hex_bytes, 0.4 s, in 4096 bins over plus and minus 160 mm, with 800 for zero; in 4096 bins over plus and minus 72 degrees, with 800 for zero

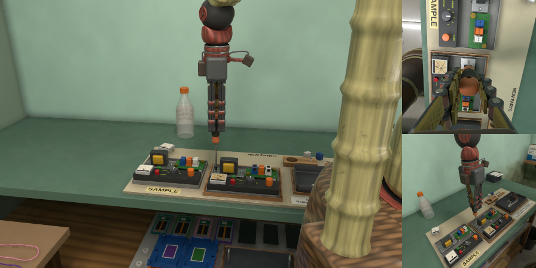R 39 321 889, 0 100 0, 5 0 100, 26. Base. Camera 1375, 0 37 93, 100 1 0

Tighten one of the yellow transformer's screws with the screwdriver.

7F67E88027FB80CD02E02800800800
